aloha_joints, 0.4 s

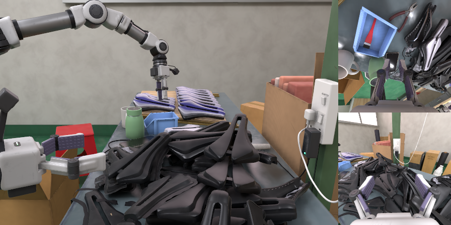R joints 129 51 120 107 -59 -12, 574 -319 268, 83 55 -7, 56 -83 2, 96. L joints 112 30 52 8 -62 7, 660 478 179, 7 -31 -95, 62 -73 29, 23. Torso joints 664. Camera 704 -741 453, -1 96 -28, 100 1 0
[1.958, 0.527, 0.912, 0.140, -1.087, 0.119, 0.24, 2.247, 0.888, 2.095, 1.862, -1.024, -0.211, 1.00, 0.664]

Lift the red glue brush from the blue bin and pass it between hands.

[2.000, 0.498, 1.038, -0.111, -0.828, 0.085, 0.24, 2.248, 0.888, 2.095, 1.862, -1.024, -0.211, 1.00, 0.664]
